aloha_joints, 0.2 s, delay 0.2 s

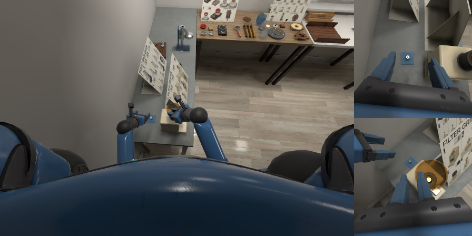R joints -27 -9 126 17 -76 157, 426 32 337, 44 55 -71, 78 -62 1, 22. L joints 8 -21 120 14 -57 159, 458 222 252, 69 -11 -71, -16 -99 0, 72. Torso joints 845. Base. Camera 91 1 988, 42 0 -91, 1 -100 0
[0.141, -0.360, 2.094, 0.250, -0.997, 2.783, 0.77, -0.470, -0.160, 2.203, 0.302, -1.324, 2.745, 0.23, 0.845, 0.000, 0.000, 0.000]

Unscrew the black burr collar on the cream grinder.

[0.131, -0.363, 2.090, 0.248, -0.981, 2.793, 0.77, -0.478, -0.156, 2.199, 0.309, -1.315, 2.748, 0.23, 0.845, 0.000, 0.000, 0.000]
